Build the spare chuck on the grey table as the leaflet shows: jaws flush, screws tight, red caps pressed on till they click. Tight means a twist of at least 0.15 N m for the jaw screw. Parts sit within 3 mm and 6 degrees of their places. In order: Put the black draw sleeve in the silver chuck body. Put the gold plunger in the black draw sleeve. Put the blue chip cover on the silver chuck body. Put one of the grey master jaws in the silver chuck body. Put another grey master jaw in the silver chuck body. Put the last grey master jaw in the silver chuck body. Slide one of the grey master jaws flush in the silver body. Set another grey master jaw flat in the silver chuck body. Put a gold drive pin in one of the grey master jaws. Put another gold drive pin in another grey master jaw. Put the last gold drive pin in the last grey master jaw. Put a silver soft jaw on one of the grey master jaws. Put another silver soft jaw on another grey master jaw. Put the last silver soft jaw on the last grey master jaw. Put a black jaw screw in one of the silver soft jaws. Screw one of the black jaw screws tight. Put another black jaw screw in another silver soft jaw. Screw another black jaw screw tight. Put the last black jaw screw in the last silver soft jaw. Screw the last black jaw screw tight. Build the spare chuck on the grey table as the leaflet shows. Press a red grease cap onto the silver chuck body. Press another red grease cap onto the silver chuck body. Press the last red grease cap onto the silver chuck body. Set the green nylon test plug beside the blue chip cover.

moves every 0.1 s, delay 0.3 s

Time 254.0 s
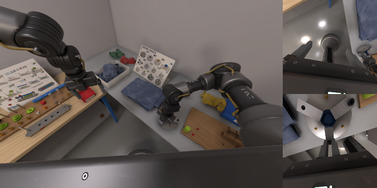C554 R538661314500600500549500413012e590568331 L434597325500600500596500528110e385498300

R500500500500562500500e502504498
R500500500500562500500
R500500500500562500500
R500500500501559500500e502504499
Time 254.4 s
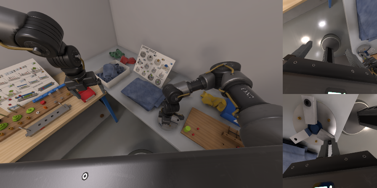C554 R538661314500600500473500404012e590568331 L434597325500600500596500528110e385498300

R500500500500538500500
R500500500500515500500
hold
hold
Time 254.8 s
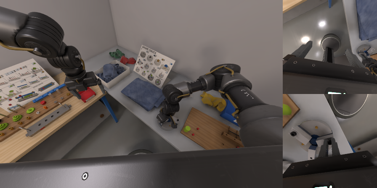C554 R537662314500600500411500455012e591569330 L434597325500600500596500528110e385498300

R500500500500500500510
R500500500500496500509
R500498500500475500500
R500496500500453500500
R500497500500441500500e498492503
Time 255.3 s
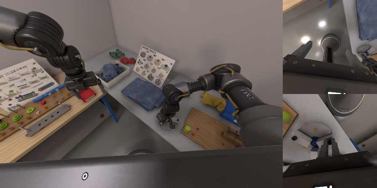C554 R537662314500600500408500460012e591569330 L434597325500600500596500528110e385498300

R500499499500439500500
R500499500500439500500
R500499500500438500500
R500500500500438500500e497494502
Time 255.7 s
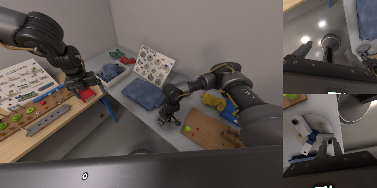C554 R537661314500600500443500418021e591568331 L434597325500600500596500528110e385498300

R500500500500438500500
R500500500500437500500
R500500500500437500500e497494502
R500500500500438500500
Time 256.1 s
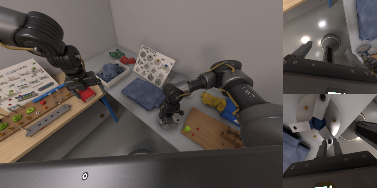C554 R537660314500600500527500404021e590566331 L434597325500600500596500528110e385498300

R500500500500439500500
R500500500500438500500
R500500500500437500500e498493503
R500500500500438500500
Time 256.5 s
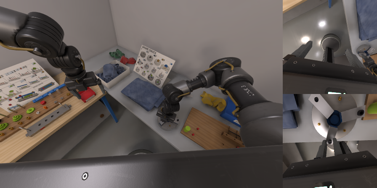C554 R537661314500600500592500461021e588564332 L434597325500600500596500528110e385498300

R500500500500438500500
R500499500500438500500
R501500500500438500500e497492502
R500500500500438500500
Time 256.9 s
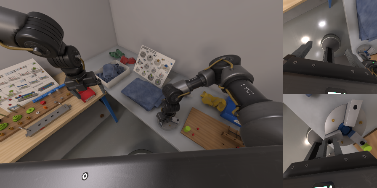C554 R537660314500600500583500556021e587561333 L434597325500600500596500528110e385497300

R499500500500438500500
R500500499499438500500
R500499500499438500500
R500499500500438500500e496493502
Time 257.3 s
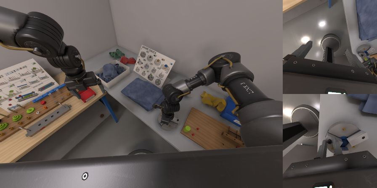C554 R537661315500600500520499598021e586559334 L434597325500600500596500528110e385498300

R501500500500438500500
R500500500500438500500
R500500499500443500479e496495501
R500500499500462500500
